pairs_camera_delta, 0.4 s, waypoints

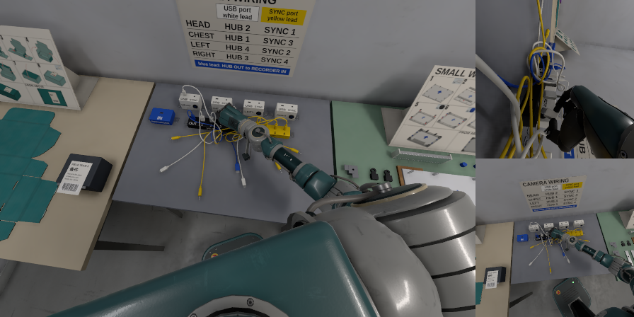R -34 -191 840, -1 -60 80, -97 -19 -16, 5, tips 18 32 107, 18 59 109, 7 45 62, -10 43 55, -22 42 51. Base. Head -18 65. Camera 741, 0 -41 -91

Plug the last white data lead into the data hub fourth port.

position x=+5 y=+15 z=-22 rotation rx=+6.6 ry=+8.6 rz=-2.8 grip=-5 thumb thumb_x=+1 thumb_y=+16 thumb_z=-9 index index_x=+2 index_y=-15 index_z=-10 middle middle_x=+0 middle_y=+0 middle_z=+1 ring ring_x=+0 ring_y=+1 ring_z=+0 little little_x=+0 little_y=+0 little_z=+0 | base forward=+0 left=+0 turn_left=+0.0
